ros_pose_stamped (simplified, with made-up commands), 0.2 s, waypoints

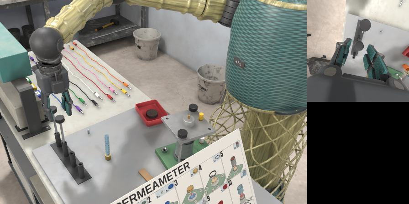R 907 -44 226, 1 -1 -100, -99 -10 -1, 46. Base. Camera 1047 772 840, -41 -69 -59, -87 49 4
pose: {position: {x: 0.9073, y: -0.0444, z: 0.2263}, orientation: {x: -0.741, y: 0.671, z: -0.006, w: 0.001}}
gripper: {position: 0.0458}
base: {forward: 0.0000, left: 0.0000, turn_left: 0.000}

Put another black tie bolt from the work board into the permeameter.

pose: {position: {x: 0.9066, y: -0.0480, z: 0.2097}, orientation: {x: -0.741, y: 0.671, z: -0.006, w: 0.000}}
gripper: {position: 0.0388}
base: {forward: 0.0006, left: 0.0000, turn_left: -0.001}
